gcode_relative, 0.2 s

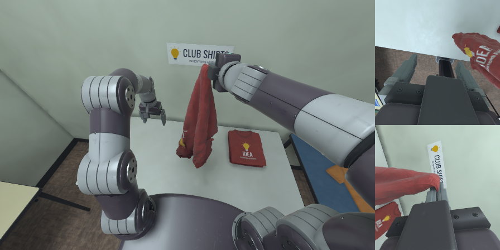R 474 -7 856, 89 33 -31, 32 2 95, 6. L 477 257 537, 0 0 -100, 0 -100 0, 94. Base. Camera 19 12 1088, 64 9 -77, 15 -99 0

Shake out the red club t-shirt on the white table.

T1 G91 G1 X-0.4 Y0.4 Z15.4 A0.0 B0.0 C0.0 S4.0
